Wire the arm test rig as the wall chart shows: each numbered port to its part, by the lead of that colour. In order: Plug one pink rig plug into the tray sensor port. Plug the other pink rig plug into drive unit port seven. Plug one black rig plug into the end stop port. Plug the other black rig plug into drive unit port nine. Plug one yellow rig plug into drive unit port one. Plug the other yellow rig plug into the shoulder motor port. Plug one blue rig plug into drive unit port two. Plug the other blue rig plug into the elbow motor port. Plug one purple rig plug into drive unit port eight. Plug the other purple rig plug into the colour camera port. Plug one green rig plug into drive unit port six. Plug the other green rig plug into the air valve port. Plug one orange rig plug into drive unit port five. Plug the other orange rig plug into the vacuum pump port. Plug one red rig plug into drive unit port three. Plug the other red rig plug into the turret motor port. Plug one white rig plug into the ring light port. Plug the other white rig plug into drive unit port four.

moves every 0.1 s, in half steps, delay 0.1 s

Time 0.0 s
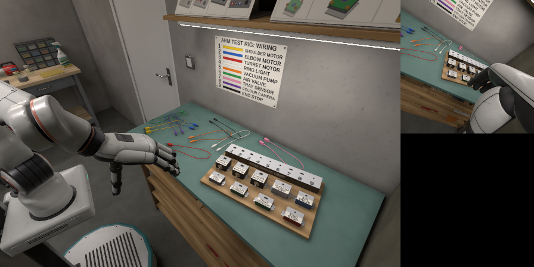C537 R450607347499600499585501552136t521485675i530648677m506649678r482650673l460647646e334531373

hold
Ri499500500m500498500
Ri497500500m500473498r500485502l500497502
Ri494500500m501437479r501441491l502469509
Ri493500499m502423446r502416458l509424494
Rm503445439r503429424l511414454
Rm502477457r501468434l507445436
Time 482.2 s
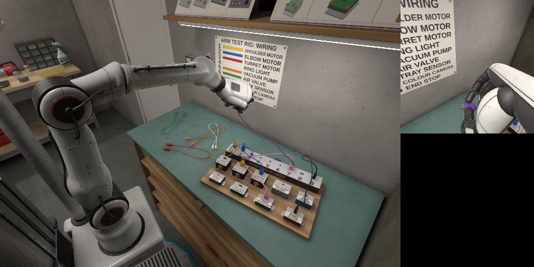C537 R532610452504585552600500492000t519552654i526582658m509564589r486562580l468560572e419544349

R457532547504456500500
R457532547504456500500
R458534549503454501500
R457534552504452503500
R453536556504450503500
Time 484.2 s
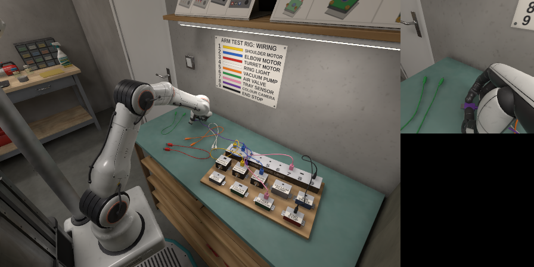C537 R474670514455585525549500587000t518552654i525582658m509564589r486562580l468560572e444564391

R500532496
R500520496
Rt506519490i504480488r500500499
Rt505515492i503484491m500501499
Rt504511495i502489494m500501498r499501498l500501499
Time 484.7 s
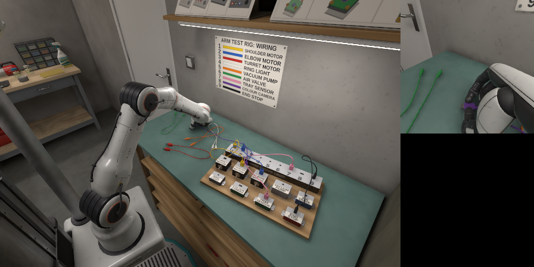C537 R474679514455585526550500587000t518552654i526582658m509564589r486562579l468560572e445567394

Rt503509495i500491495l501500499
Rm500499500l501500500
Ri501490495r500499500
hold
R500496496
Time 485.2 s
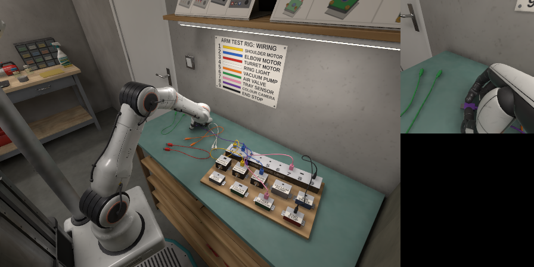C537 R474679514455585526550500587000t519551653i525582658m509564588r485562578l468560571e445567394

hold
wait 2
Rt502506498i501495498
Rt500501500i500499500l500500501
Rt500499500i500501500l500500501
Rt500498500i500501500l501500500
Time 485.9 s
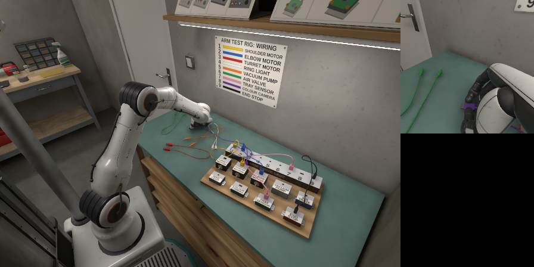C537 R475678513455585526550500587001t518551654i525582659m509564588r485561578l468560571e445567394

Rt500498499i500502499l501500500
Rt500497499i499502499
Rt503492500i499508498m500499506r500499502l500499502
Rt504494501i499506499m500499508r500497509l501497507
Rt505497501m500499508r500498506l502495507
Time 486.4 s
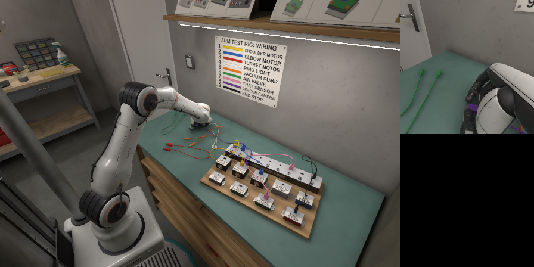C537 R474678513455585526550500587007t519546653i525586657m509563589r485561579l468560572e445567394

Rm500500509r500498509l501499506
Rt502501501m500500508r500499507l501500502
Rm500500507r500499507l501500502
Rm500500503r500500503l501500502
Rm500500502r500500502l500500502
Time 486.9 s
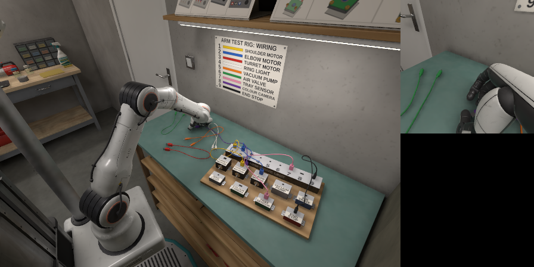C537 R474678513455585526550500587012t524543655i524591657m509562603r486557592l469556580e445567394

R501490497l500500503
R498478496
R498462496
R498448496l501500501
R501442497
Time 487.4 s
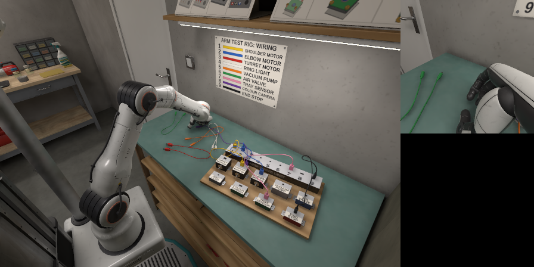C537 R474674513455585527550500586012t524543655i524591657m509562605r486557594l469556584e444565392

R501446497
R499456498
R499470498
R499480498
hold
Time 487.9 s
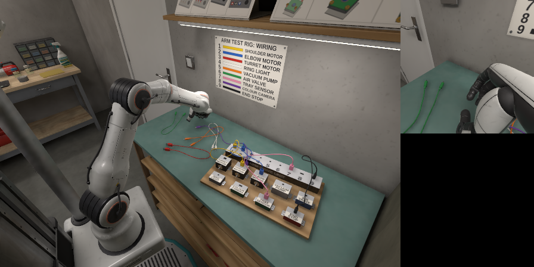C537 R475662513455585527550500586012t524543655i524591657m509562605r486557594l470556584e442561388

hold
hold
R507502496500492500500t500499500i500501500
R515506494502482499500
R526512493503476501500
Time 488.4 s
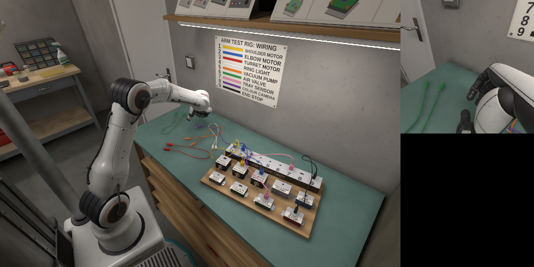C537 R475661513455585525548500588012t524543655i524591657m509562605r486557594l470556584e442562388

R532514492503470501500
R540518490503462501500
R544522489503456501500
R539522489504458503500
R536518490504464503500
